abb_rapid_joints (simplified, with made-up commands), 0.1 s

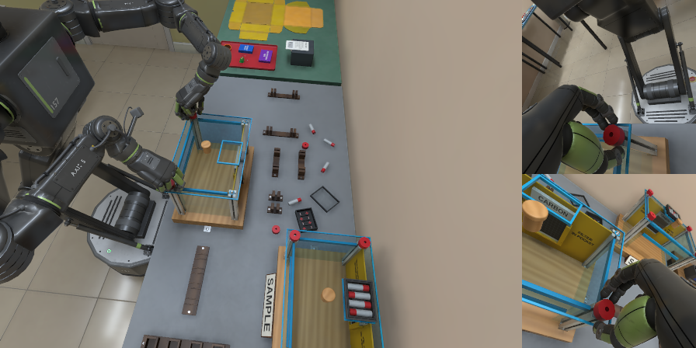R joints 86 54 -91 134 49 -89 91, 421 -182 211, -1 0 -100, 98 -17 -1, 31, tips 14 24 125, 24 70 125, 6 70 125, -10 41 60, -22 40 54. L joints 87 30 -89 83 123 -93 -95, 424 97 212, 0 1 -100, 86 51 1, 29, tips 15 -25 124, 24 -69 125, 6 -69 125, -10 -42 57, -22 -41 52. Torso joints 452. Base. Camera 700 -570 892, -3 55 -83, 100 9 3
T_ROB_R: MoveAbsJ [86.4,53.6,-91.0,133.8,48.9,-89.3,90.9], v10, fine, tool0;
T_ROB_R: g_MoveTo 31.3;
T_ROB_R: Set_thumb [14.4,23.7,124.6];
T_ROB_R: Set_index [23.7,69.8,125.4];
T_ROB_R: Set_middle [6.4,70.1,125.1];
T_ROB_R: Set_ring [-9.7,40.6,59.6];
T_ROB_R: Set_little [-21.8,40.5,53.8];
T_ROB_L: MoveAbsJ [86.7,29.7,-88.6,82.9,123.5,-93.3,-95.3], v10, fine, tool0;
T_ROB_L: g_MoveTo 29.1;
T_ROB_L: Set_thumb [14.6,-24.9,124.1];
T_ROB_L: Set_index [24.1,-69.1,125.0];
T_ROB_L: Set_middle [6.5,-68.9,124.9];
T_ROB_L: Set_ring [-9.9,-41.6,56.8];
T_ROB_L: Set_little [-21.7,-41.1,51.8];
Set_torso [451.5];
Set_base [0.0,0.0,0.0];

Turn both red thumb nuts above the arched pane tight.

T_ROB_R: MoveAbsJ [86.8,62.7,-90.8,132.6,54.8,-68.4,61.6], v400, fine, tool0;
T_ROB_R: g_MoveTo 32.2;
T_ROB_R: Set_thumb [14.4,23.2,124.7];
T_ROB_R: Set_index [23.6,69.6,125.4];
T_ROB_R: Set_middle [6.4,70.6,125.1];
T_ROB_R: Set_ring [-9.7,40.6,63.9];
T_ROB_R: Set_little [-22.1,40.1,55.8];
T_ROB_L: MoveAbsJ [87.2,38.4,-89.4,92.2,123.0,-77.2,-74.6], v400, fine, tool0;
T_ROB_L: g_MoveTo 30.8;
T_ROB_L: Set_thumb [14.7,-23.7,124.1];
T_ROB_L: Set_index [24.0,-68.8,124.8];
T_ROB_L: Set_middle [6.5,-69.7,124.9];
T_ROB_L: Set_ring [-9.9,-41.6,61.8];
T_ROB_L: Set_little [-20.7,-38.1,55.8];
Set_torso [449.2];
